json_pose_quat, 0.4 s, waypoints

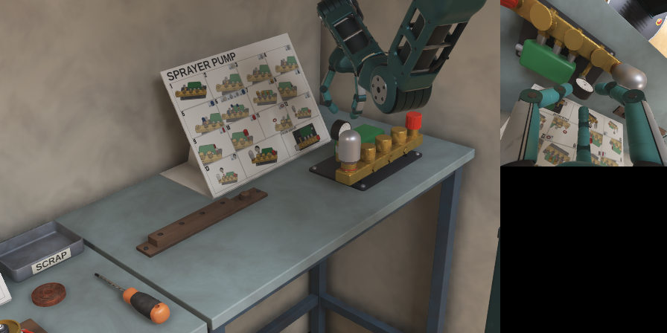R 482 -211 159, 1 4 -100, -10 99 3, 42, tips 0 -29 152, 25 15 153, -25 15 152. Base. Camera -438 897 707, 68 -59 -44, -67 -74 -3
{"arm": {"position": [0.482, -0.211, 0.159], "rotation": [0.008, -0.052, 0.998, 0.018], "gripper": 0.042, "thumb": [0.000, -0.029, 0.152], "index": [0.025, 0.015, 0.153], "middle": [-0.025, 0.015, 0.152]}, "base": [0.000, 0.000, 0.000]}

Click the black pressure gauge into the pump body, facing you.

{"arm": {"position": [0.406, -0.171, 0.189], "rotation": [0.003, -0.155, 0.988, 0.009], "thumb": [0.000, -0.029, 0.153], "middle": [-0.026, 0.015, 0.153]}}
